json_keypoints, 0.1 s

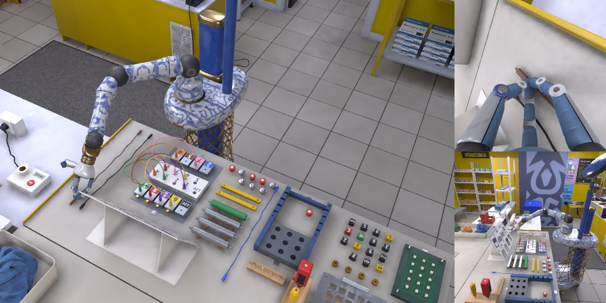R 783 -114 856, 67 3 -74, -74 -4 -67, 0, tips 0 -7 148, 7 2 148, -8 3 148. Base. Camera 1516 964 2382, -62 -31 -72, -49 87 4
{"arm": {"points": [702.8, -118.0, 944.7, 790.9, -114.0, 862.8, 776.1, -114.8, 849.3], "thumb": [0.0, -7.1, 148.1], "index": [6.8, 2.3, 148.1], "middle": [-7.9, 2.6, 147.9]}, "base": [0.0, 0.0, 0.000]}

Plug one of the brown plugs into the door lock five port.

{"arm": {"points": [704.5, -117.9, 951.6, 792.4, -113.9, 869.4, 777.6, -114.6, 856.0], "thumb": [0.0, -1.1, 145.1], "index": [-0.2, 0.3, 145.1], "middle": [-1.9, 0.6, 144.9]}, "base": [-0.1, -0.2, 0.000]}
